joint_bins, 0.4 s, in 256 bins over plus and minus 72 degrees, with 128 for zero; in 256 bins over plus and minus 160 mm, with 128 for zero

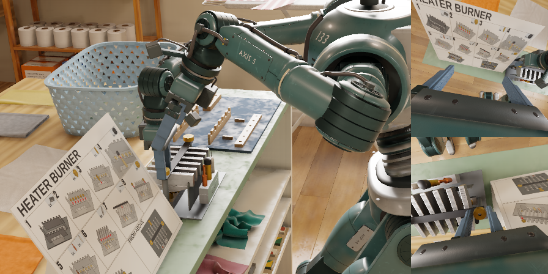R joints 86 -6 -92 65 88 -87 -108, 469 103 112, -1 1 -100, 2 100 1, 32. L joints 1 101 25 129 97 -81 40, 386 336 313, 47 -3 -88, -7 -100 -1, 110. Torso joints 382. Base. Camera 88 1441 792, 19 -90 -40, -98 -18 -5

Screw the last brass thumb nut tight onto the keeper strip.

127 128 128 128 128 129 159 4 128 127 128 129 127 128 128 255 131 128 128 128
